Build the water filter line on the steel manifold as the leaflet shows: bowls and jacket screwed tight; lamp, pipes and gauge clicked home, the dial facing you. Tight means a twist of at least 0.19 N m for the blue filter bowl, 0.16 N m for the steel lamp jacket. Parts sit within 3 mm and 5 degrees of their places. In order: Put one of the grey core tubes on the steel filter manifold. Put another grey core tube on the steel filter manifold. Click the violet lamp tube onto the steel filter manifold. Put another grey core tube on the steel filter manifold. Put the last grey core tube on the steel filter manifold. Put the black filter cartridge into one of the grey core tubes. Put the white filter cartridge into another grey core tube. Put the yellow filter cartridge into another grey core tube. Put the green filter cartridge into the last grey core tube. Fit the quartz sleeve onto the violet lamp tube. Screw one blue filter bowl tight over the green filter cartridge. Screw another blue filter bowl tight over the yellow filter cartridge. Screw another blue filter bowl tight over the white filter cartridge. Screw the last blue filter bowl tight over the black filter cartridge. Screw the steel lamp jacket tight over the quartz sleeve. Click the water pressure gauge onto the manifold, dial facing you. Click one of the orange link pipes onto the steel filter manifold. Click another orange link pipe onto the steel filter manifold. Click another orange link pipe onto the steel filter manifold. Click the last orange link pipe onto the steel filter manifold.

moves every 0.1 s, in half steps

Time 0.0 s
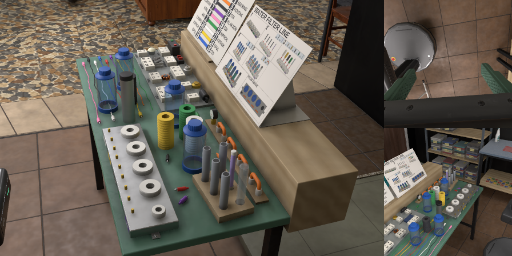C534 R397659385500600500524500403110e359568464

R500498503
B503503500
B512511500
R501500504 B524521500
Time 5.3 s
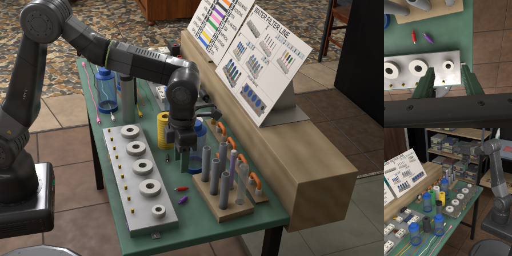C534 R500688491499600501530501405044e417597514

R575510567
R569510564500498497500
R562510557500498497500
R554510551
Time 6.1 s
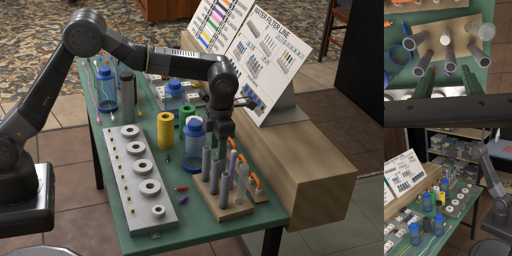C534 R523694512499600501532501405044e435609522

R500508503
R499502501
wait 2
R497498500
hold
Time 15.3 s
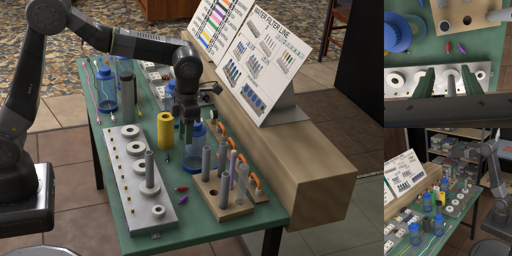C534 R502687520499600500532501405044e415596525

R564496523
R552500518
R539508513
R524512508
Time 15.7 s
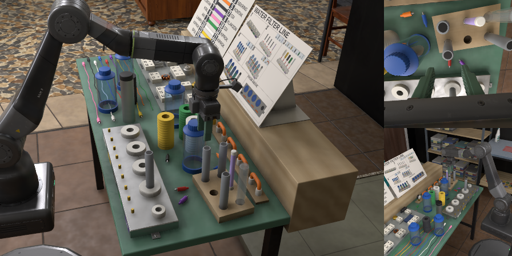C534 R514687524499600500532501405044e425603527

R511514506
R503508503
hold
hold
hold
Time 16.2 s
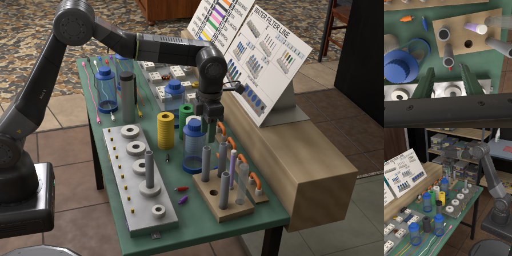C534 R516689525500600500532501405044e427604528

hold
hold
R496498498
hold
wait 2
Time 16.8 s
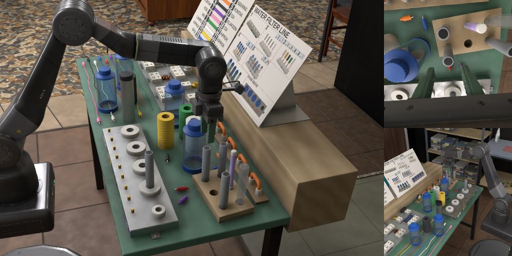C534 R515689525500600500532501405044e427604527

R499514501499502499500
R500532500500502497500
R500548500
R499558499
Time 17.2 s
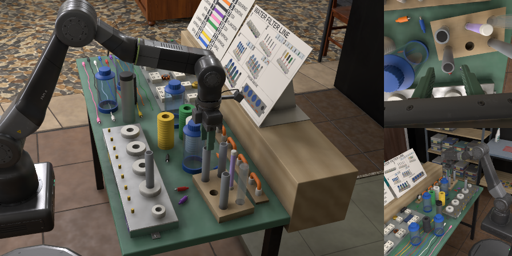C534 R516698525501600501531500405044e428605528

R497556500
R497548500
R497534500
R497524500
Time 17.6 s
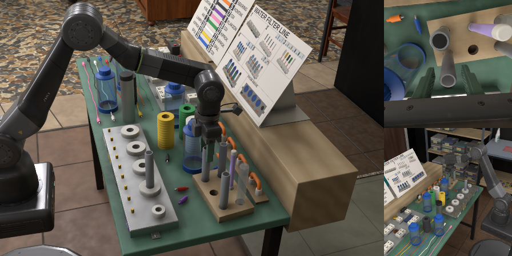C534 R516707525501600500531500405044e432607528

hold
hold
R499498501500500500477
hold
hold
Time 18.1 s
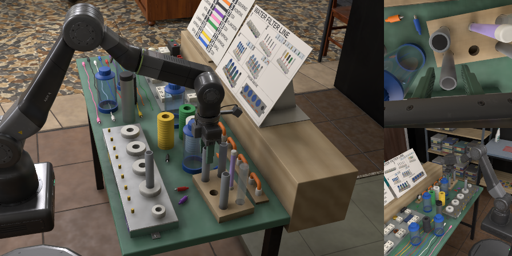C534 R516708525501600500531500405038e433608528

hold
hold
hold
R497484500500500500495
R497468500
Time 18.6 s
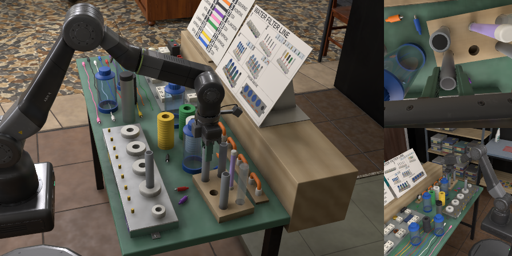C534 R516707525500600500531500405024e432607528

R494454500
R487448501
R473450506
R456460511
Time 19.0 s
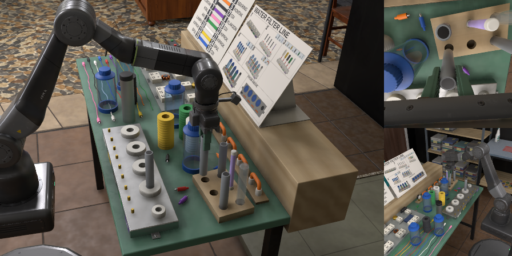C534 R513697525501600501531500405024e426603528

R437472514
R421480515
R409488518
R401494519
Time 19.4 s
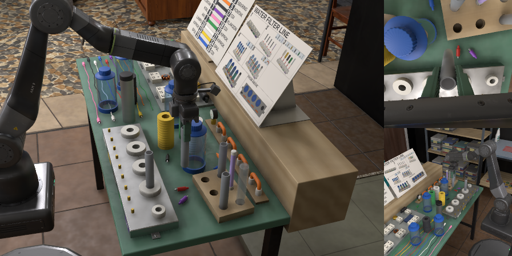C534 R497693529501600500531500405024e412595528

R400496521500500500500
R403496521
R413496517
R426500513
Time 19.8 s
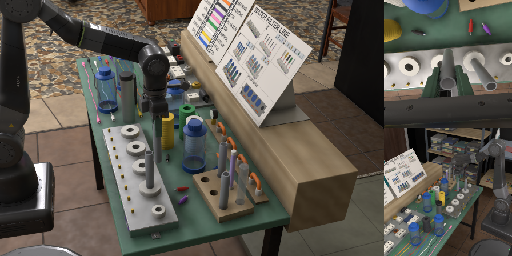C534 R476692533501600500531500405024e394589526

R440508511
R454514509
R473516506
R489516502
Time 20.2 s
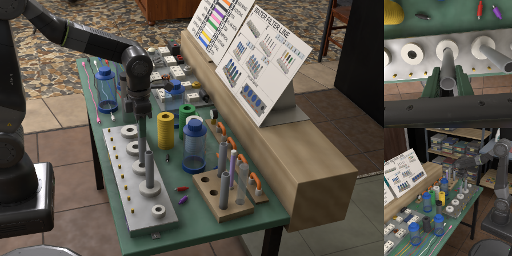C534 R466695535501600500531500405024e387587525

R497510500
R500504500
hold
hold
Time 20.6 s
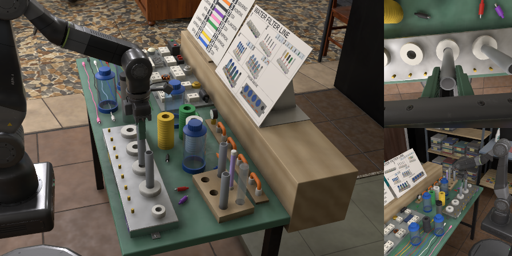C534 R466696535501600500531500405024e388587525

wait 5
R500506500
R500512500
R500514500
R500514500
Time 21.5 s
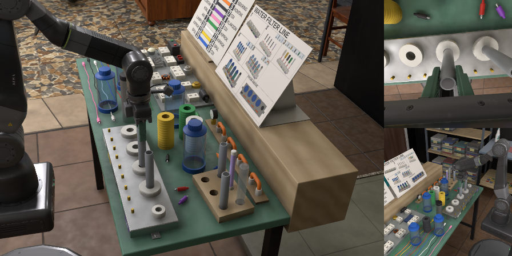C534 R466699535501600500531500405024e390587526

R497514500
R499514499
R500514500501500499500
R500514500
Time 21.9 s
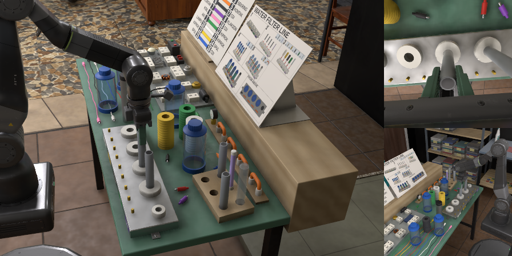C534 R466702535501600501531501405024e391588527

hold
hold
R499502499500500500520
hold
hold
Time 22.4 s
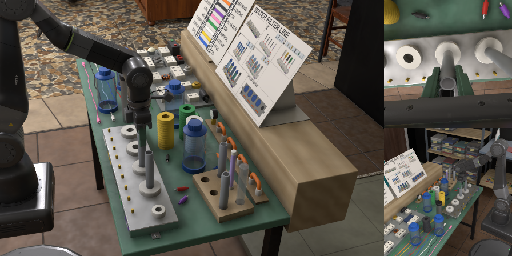C534 R466703535501600501531501405025e392588527

hold
hold
R499498501
hold
